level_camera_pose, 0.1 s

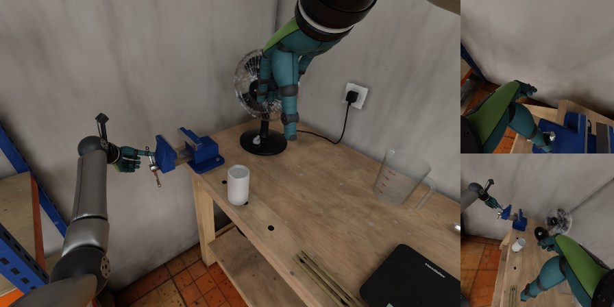R 68 158 319, 0 100 0, -17 0 98, 96, tips 15 -12 123, 21 106 124, 4 106 125, -13 107 122, -28 104 102. L -313 519 684, 70 48 52, 70 -58 -42, 96, tips 10 17 121, 21 -106 124, 4 -106 125, -13 -107 122, -28 -104 102. Camera 1467, 0 59 80, 100 0 0
R517539330500600500483500598096t500500500i500500500m500500500r500500500l500500500 L422630421570548552570442458096t500500500i500500500m500500500r500500500l500500500

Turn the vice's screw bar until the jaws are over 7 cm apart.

L417635428570548552571442459094t507494502
